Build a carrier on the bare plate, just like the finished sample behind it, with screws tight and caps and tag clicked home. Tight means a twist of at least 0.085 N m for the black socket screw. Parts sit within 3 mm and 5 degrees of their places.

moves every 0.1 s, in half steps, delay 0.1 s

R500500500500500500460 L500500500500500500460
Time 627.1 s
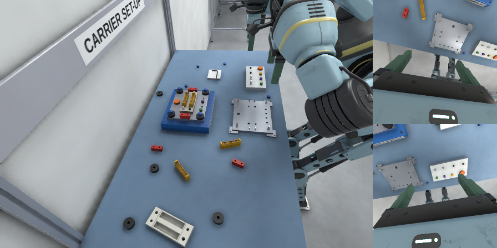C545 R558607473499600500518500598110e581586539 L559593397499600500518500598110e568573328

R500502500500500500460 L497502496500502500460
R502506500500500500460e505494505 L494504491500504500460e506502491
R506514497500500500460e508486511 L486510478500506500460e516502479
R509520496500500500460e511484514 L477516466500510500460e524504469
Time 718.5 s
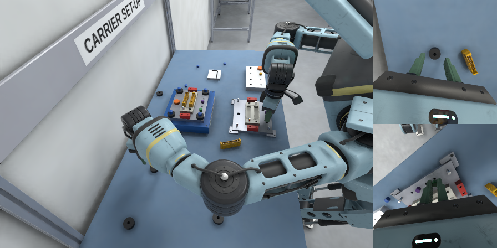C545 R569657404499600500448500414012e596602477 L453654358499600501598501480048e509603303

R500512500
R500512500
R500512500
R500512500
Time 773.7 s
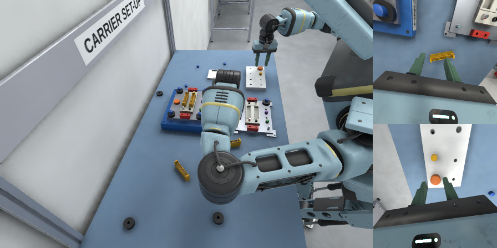C545 R585653504499600500400499503039e663604510 L519645384499600502596501473048e508603307

L421504428500504500500e524492426
L420504426
L423504427500502502500
L422506425498502502500
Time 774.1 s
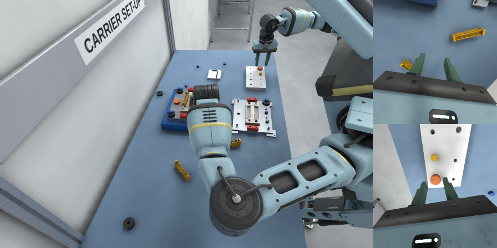C545 R585653504499600500400499503039e663603510 L502646368499600502596501471048e513602291

L423506427498504500500
L421508428
L421508428500502500500
L420508426500502502500
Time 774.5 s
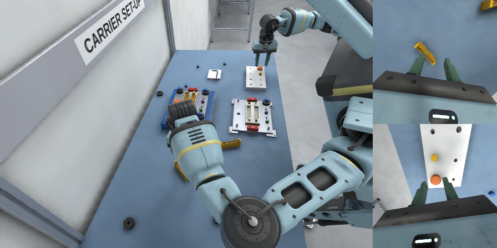C545 R585653504499600500400499503039e663603510 L484648352499600501595501469048e517602282

L422508425500504502500e509492484
L423510427
L421510428
L423510427498502500500
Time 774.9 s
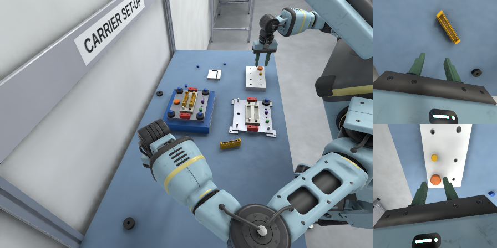C545 R585653504499600500400499503039e663604510 L467649336499600502594502466048e519602278

L422510425498504500500
L420510426
L423510431500504502500
L436510441
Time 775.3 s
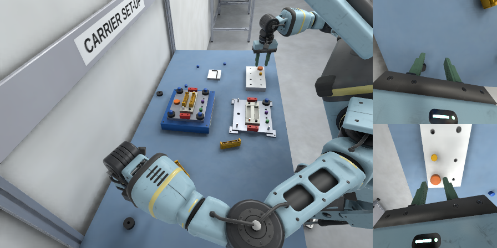C545 R585653504499600500400499503039e663603510 L450651320500600501594501465048e517602281

L451510457
L469506476
L481502487
hold
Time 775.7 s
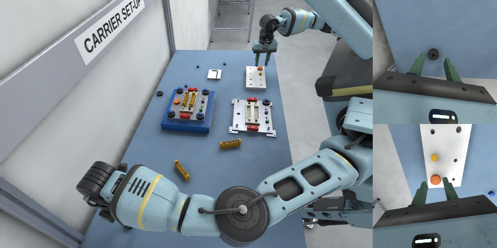C545 R585653504499600500400499503039e663603510 L439653310499600502593501463048e514603288

hold
hold
hold
R498508500 L500502500
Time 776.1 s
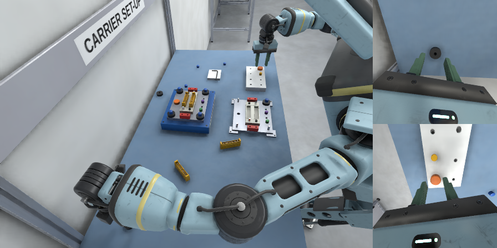C545 R585653504499600500400499503039e663603510 L438653309499600501593502463048e513603289

R498516500
R498520500 L500500500
R498518500
R500514500
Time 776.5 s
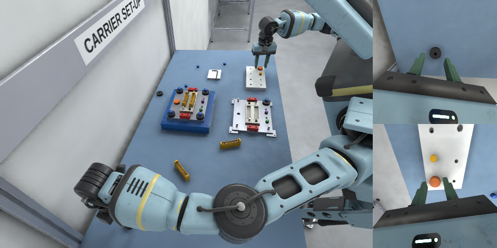C545 R585657504499600500400499503039e662605510 L438654309499600501593502463048e513603289

R500508500
R500504500
hold
hold
hold
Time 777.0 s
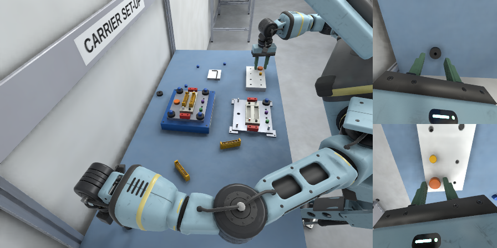C545 R585658504499600500400499503039e662605510 L438654309499600501593502463048e513603289

R500500500500500500461
hold
hold
hold
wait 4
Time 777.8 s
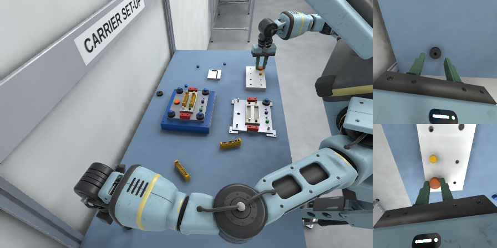C545 R585658504499600500400499503026e662605510 L438654309499600501593502463048e513603289

R500492500
R500480500
R497470493500498500500
R492464481500494500500
R480462459500484500500
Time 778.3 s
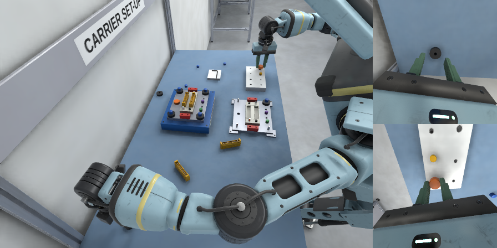C545 R585655503499600500400499502026e662604510 L438654309499600501593502463048e513603289

R464470432500476498500e455486499
R455480413500470498500e434488495
R451490406500466500500e427494490
R451496404498464500500
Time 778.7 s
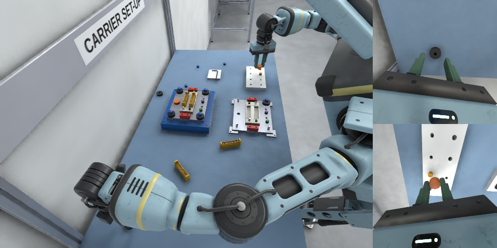C545 R578648490500600500401500486026e652602509 L438654309498600501593502463048e513603289

R451498406498466500500
R451500404500466500500
R449500404500466500500
R449500404500466500500
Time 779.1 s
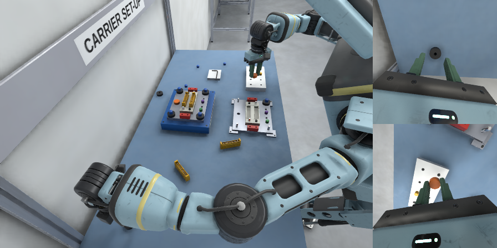C545 R567647469500600500408500460026e635602505 L438654309498600501593502463048e513603289

R451502406498466502500
R451508404498464502500e422496454
R451514404500464500500
R451516406500466500500
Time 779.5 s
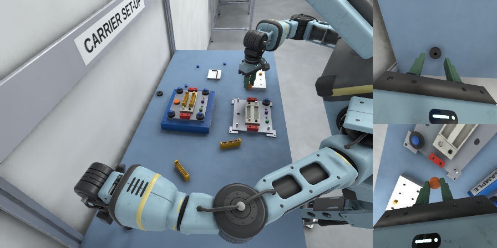C545 R556648448500600500422500438026e617602496 L438653309498600501593502463048e513603289

R451522406500466500500
R455528413498468502500
R464530432498476502500
R476524452500484502500
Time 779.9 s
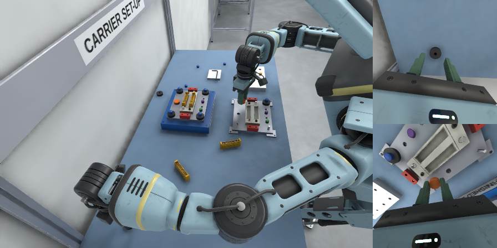C545 R546653428500600500440500420026e601604482 L438654309499600501593502463048e513603289

R486514472500490500500
R493508487
R497504496
hold
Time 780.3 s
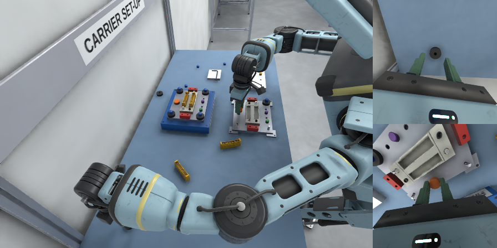C545 R542657421500600500447500415026e596606476 L438654309499600501593502463048e513603289

hold
hold
R500504500500500502500
R500508500
R500512500
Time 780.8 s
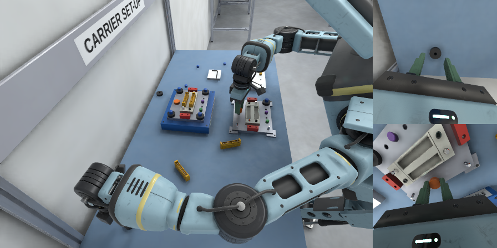C545 R542657421499600500447500415026e596606476 L438654309499600501593502463048e513603289

R500512500
R500512500
R500512500
R500514500
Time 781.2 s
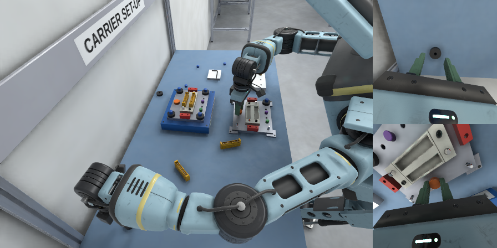C545 R542659421499600500447499415026e596607476 L438653309498600501593502463048e513603289

R500518500
R500518500
hold
R500512500
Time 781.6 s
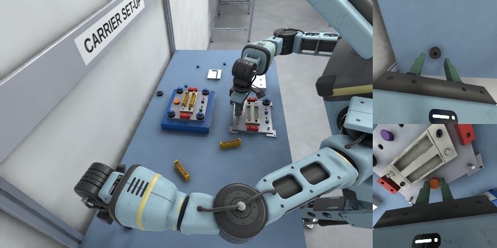C545 R542661421499600500447499415026e596608476 L438653309498600501593502463048e513603289

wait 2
R500504500
R500498500500500500500
R500496500
hold
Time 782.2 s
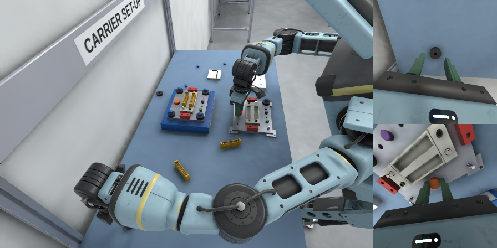C545 R542661421499600500447500415026e596608476 L438654309499600501593502463048e513603289

hold
R500500500
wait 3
R500500500500500500514
R500500500500500500507
hold
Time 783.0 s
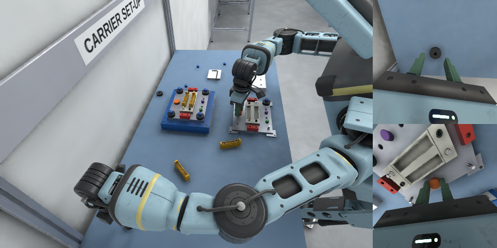C545 R542661421499600500447499415027e596608476 L438654309498600501593502463048e513603289

hold
R500498500 L500504500
R500494500 L500512500
R500490500 L500522500
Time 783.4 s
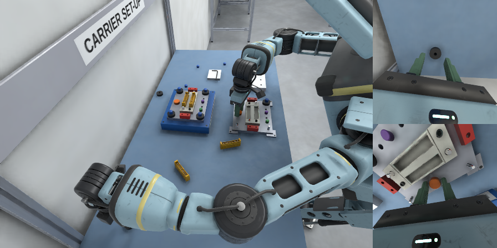C545 R542660421499600500447499415033e596608476 L438654309498600501593502463048e513603289

R500488500 L502528500
R500484500 L502530500500500498500
R500484500 L500526500
R500486500 L500520500
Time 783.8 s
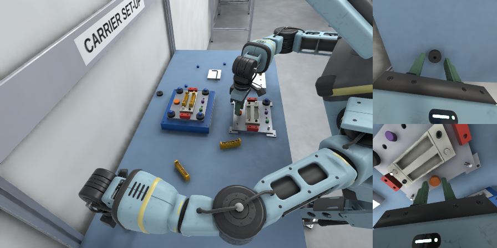C545 R542657421499600500447499415033e596606477 L438660309500600501593501463048e513605289

R500490500 L500514500
R500492500 L500508500
hold
R500500500
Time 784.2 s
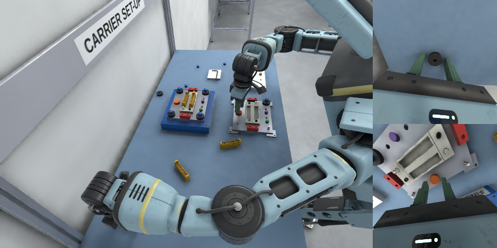C545 R542655421499600500447499415033e596605477 L438663309500600501593501463048e513606290

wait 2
R500500500500500500497 L500500500500502500460
R500500500500500500507 L500500500500502500460
L500500500500500500460
L500500500500500500490
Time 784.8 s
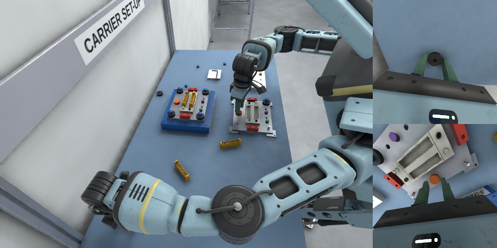C545 R542655421499600500447499415030e596605477 L438663309500600501593501463034e513606290

R501498506 L500498500500500500490
R505496517500498500500 L500492500500500500490
R509492537500496500500 L503484504
R515488566500494500500 L512478512
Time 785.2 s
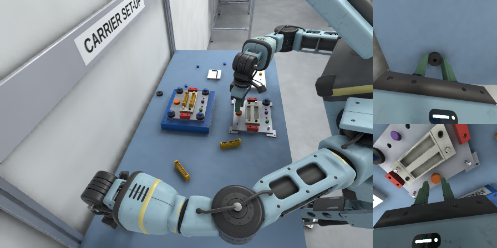C545 R542655422499600500448500415030e597605478 L438662309500600501593501463033e513606290

R519486588500490500500 L530476527
R523486597500490500500 L550476547
R523488599500490500500 L567478562
R523488599500490500500 L575478569
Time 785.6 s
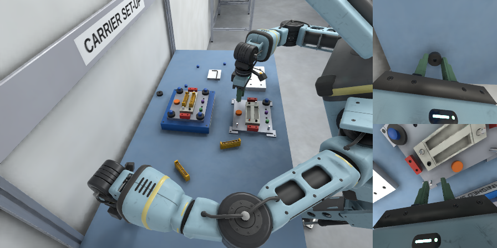C545 R546652439499600500453499412030e607604488 L444657315499600501593501463033e516605284

R521490600500490498500 L575480573
R521492600500490498500 L575486573e508490486
R521494600500490500500 L575490573
R524494601502490500500 L578490575
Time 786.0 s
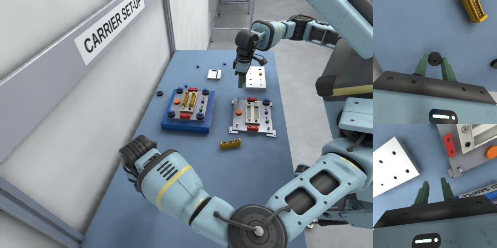C545 R551650461499600500460499408030e619603498 L460653330499600501593501463033e519604279

R523496599502490500500 L578492575
R521496598500490500500 L575494573
R521498600500490500500e542490518 L575498573
R523500599500490500500 L575500573
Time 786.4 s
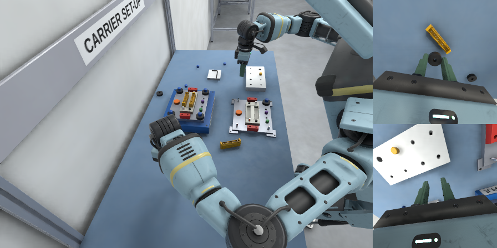C545 R556649483499600500467500405030e631602503 L477651346499600501593501463033e519604280

R523500599500490500500 L575500571500500500500
R523500597502490500500 L575500571e481502536
R520500592502490500500 L575502573e478502545
R517500576502492500500 L575502573e476506556
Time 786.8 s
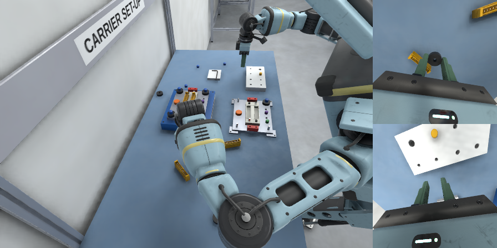C545 R561649505500600500475500403030e638601506 L494651361499600501593501463033e515605286

R513500555500494500500 L577502573e477510558
R506500533 L575502573e476510568
R503498518 L573502571e480510573
R501500506 L575504571e482512577
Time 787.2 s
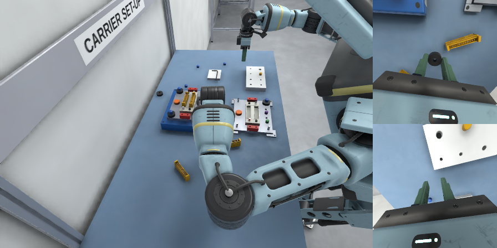C545 R564649517500600500479500402030e640600507 L511652377499600501593501463033e510607299

L577504573e486512584
L575502573e489508590
L570500568
L557502554
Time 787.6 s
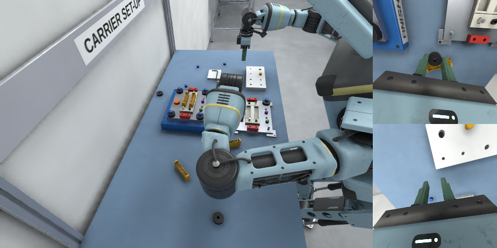C545 R564649518500600500479500402030e640600507 L527652392499600501593501463032e507609318

L540502537
L525502522
L512502512
hold
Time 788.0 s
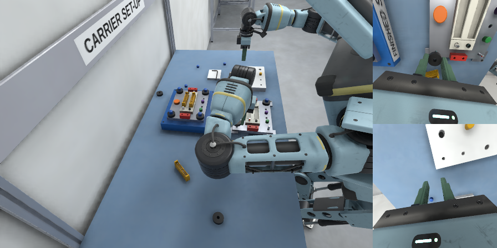C545 R564649518500600500479500402030e640600507 L537653401500600501593501463032e507610330

hold
hold
hold
L498504502
L498508502
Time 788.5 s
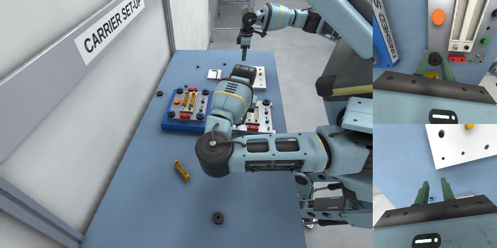C545 R564649518500600500479500402030e640600507 L537653402500600501593501463032e507610331

L498510502
L500510500
L500510500
L500512500
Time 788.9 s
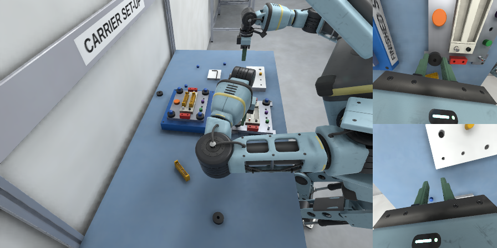C545 R564649518500600500479500402030e640600507 L537655402500600501593501463032e507611331

L500512500
L500512500
L500512498
L500512498
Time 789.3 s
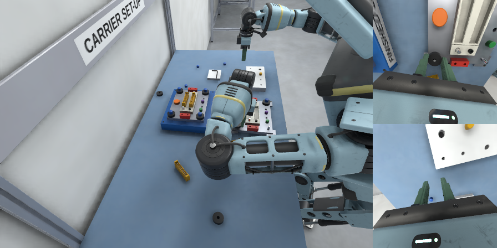C545 R564649518500600500479500402030e640600507 L537658402500600501593501463032e507613331

L500510500
L500508500
hold
hold
L500502500500500500517
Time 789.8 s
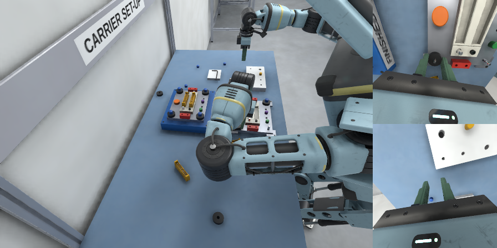C545 R564649518500600500479500402030e640600507 L537659402500600501593501463032e508614330

hold
hold
hold
L500496500
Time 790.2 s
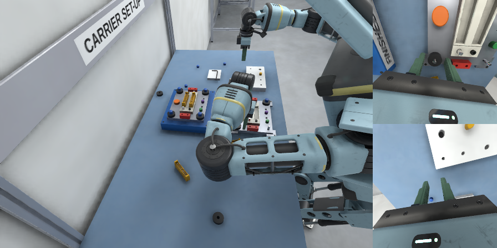C545 R564649518500600500479500402030e640600507 L537660402500600501593501463049e508614330

L500482500
L500470500
L500470500
L500478500
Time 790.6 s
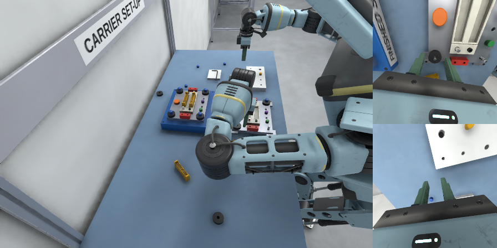C545 R564649518500600500479500402030e640600507 L537655402500600501593501463049e507612330

L500488502
hold
L500500500
hold
B500500501
B501497508
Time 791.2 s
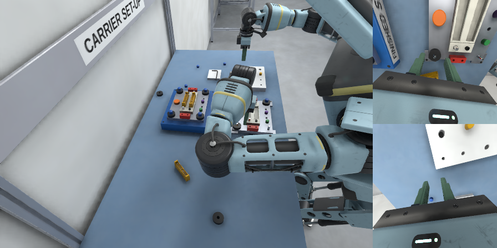C545 R564649518500600500479500402030e640600507 L537653402500600501593501463049e507611331

B504492520
B507487533
B509482545
B511478556
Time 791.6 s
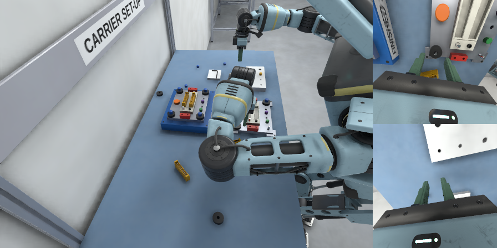C545 R556649517500600500484500401030e633600510 L536653399499600501595501468049e510611327

B513475564
B514473571
B515471574
L500500500 B516471575
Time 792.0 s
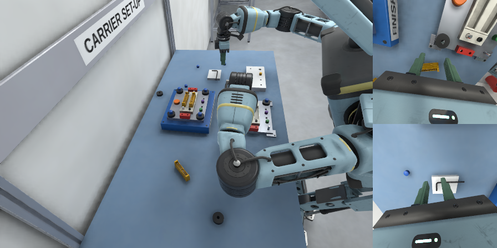C545 R531649510500600500503500400030e608600518 L532653391499600501599501486049e520611315

B516472574
B514473570
B512476563
B511479555
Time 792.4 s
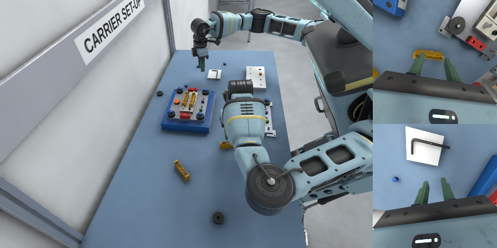C545 R502649497500600500525500403030e575600521 L530653381499600501600501509049e536611304

B509482545
B507487534
B504492521
hold
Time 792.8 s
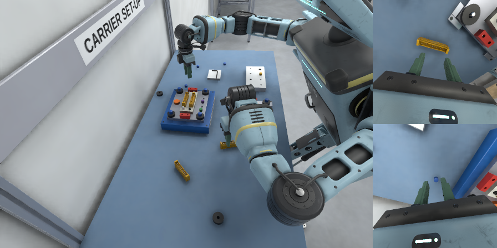C545 R486649485500600500539500408030e555600519 L530653374499600501597501523049e546611298

hold
hold
hold
hold
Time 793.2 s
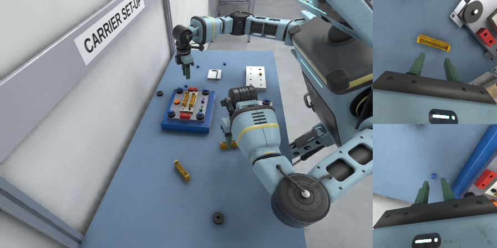C545 R485649483500600500540500408030e553600519 L531653373499600501597501524049e547611298

R498506500 L495500487
R496512501 L490500469
R494522501 L479500443
R493528503 L470500420
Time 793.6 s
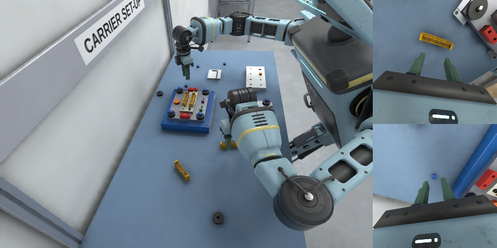C545 R484650483500600500540500408030e553601518 L529653370499600501597501524049e549611296

R494524503 L466500407
R496514501 L465502403
R498506500 L464502401
L464502401
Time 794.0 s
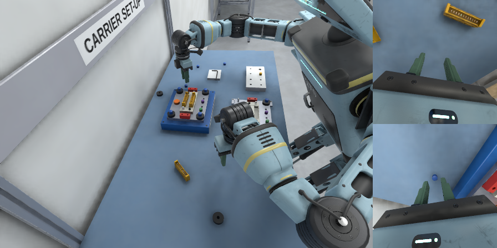C545 R483655484500600500540500408030e553603518 L522653351499600501597501524049e558610283

L465500403e541484461
L465502403
L465500403
L465502405
